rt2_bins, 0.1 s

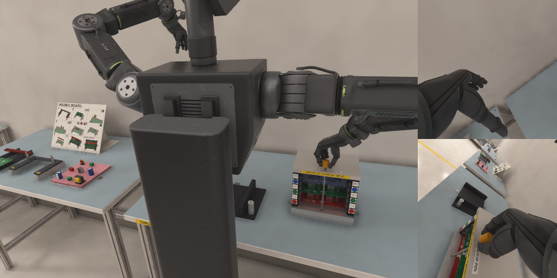R 324 -289 1076, 2 4 -100, 34 94 4, 16, tips 13 25 104, 18 52 106, 4 54 106, -11 46 102, -23 49 92. L 544 299 1438, 0 0 -100, -100 0 0, 81, tips 13 10 103, 18 -89 104, 3 -89 105, -11 -90 102, -24 -88 86. Base. Camera -557 -259 1559, 84 36 -40, 36 -93 -9

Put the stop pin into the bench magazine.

0 128 128 127 128 128 128 253 128 128 128 128 128 128 128 128 128 128 128 128 128 128 128 128 128 128 128 128 128 0 128 128 128 128 128 128 128 128 128 128 128 128 128 128 128 128 128 128
